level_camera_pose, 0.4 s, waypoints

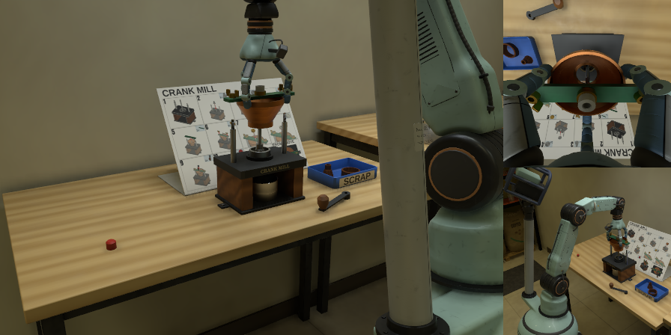R 19 172 1061, 0 100 2, -100 0 -2, 109, tips 0 -63 147, 54 30 147, -54 31 147. Base. Camera 431, 0 31 95, 100 1 0
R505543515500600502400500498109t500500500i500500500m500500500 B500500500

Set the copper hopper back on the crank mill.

R504547515504600504400504497094t500517500i476486499m523486499
